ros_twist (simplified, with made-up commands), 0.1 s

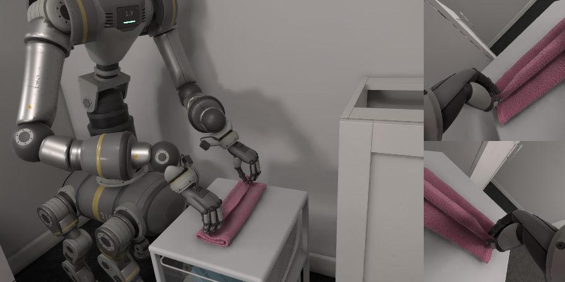R 588 -226 656, 0 0 -100, 100 5 0, 4, tips 13 31 105, 18 46 106, 3 47 105, -11 41 102, -23 43 92. L 568 4 655, 0 0 -100, -100 -5 0, 1, tips 13 -34 103, 17 -48 105, 3 -47 105, -11 -43 103, -23 -45 92. Camera 1005 -783 1152, -53 76 -37, 84 53 -12

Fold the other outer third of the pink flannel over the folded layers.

right_twist: {linear: {x: -0.011, y: 0.000, z: 0.001}, angular: {x: 0.00, y: 0.00, z: 0.00}}
right_gripper: {position: 0.045}
right_thumb: {thumb_x: 0.000, thumb_y: -0.167, thumb_z: -0.004}
right_index: {index_x: 0.000, index_y: 0.163, index_z: 0.001}
right_middle: {middle_x: 0.000, middle_y: 0.167, middle_z: 0.001}
right_ring: {ring_x: -0.010, ring_y: 0.169, ring_z: 0.011}
right_little: {little_x: -0.007, little_y: 0.173, little_z: -0.014}
left_twist: {linear: {x: -0.009, y: -0.004, z: 0.000}, angular: {x: 0.00, y: 0.00, z: 0.00}}
left_gripper: {position: 0.038}
left_thumb: {thumb_x: -0.005, thumb_y: 0.195, thumb_z: 0.011}
left_index: {index_x: 0.000, index_y: -0.166, index_z: 0.011}
left_middle: {middle_x: 0.000, middle_y: -0.167, middle_z: 0.007}
left_ring: {ring_x: -0.005, ring_y: -0.164, ring_z: 0.006}
left_little: {little_x: -0.006, little_y: -0.158, little_z: -0.014}
